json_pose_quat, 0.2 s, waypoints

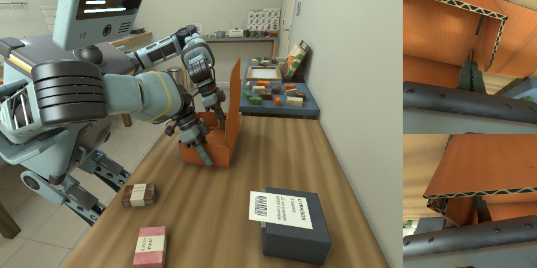R 548 -109 28, 49 -16 -85, 4 99 -16, 22. L 558 117 45, 40 -1 -92, 3 100 0, 2. Base. Camera 660 -635 438, -21 83 -51, 97 22 -5
{"right": {"position": [0.548, -0.109, 0.028], "rotation": [0.257, -0.002, 0.963, -0.084], "gripper": 0.022}, "left": {"position": [0.558, 0.117, 0.045], "rotation": [0.204, 0.015, 0.979, -0.003], "gripper": 0.002}, "base": [0.000, 0.000, 0.000]}

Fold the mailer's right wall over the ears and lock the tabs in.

{"right": {"position": [0.550, -0.109, 0.009], "rotation": [0.259, -0.002, 0.961, -0.100]}, "left": {"position": [0.558, 0.116, 0.038], "rotation": [0.200, 0.020, 0.980, -0.006], "gripper": 0.000}, "base": [0.000, 0.000, 0.001]}
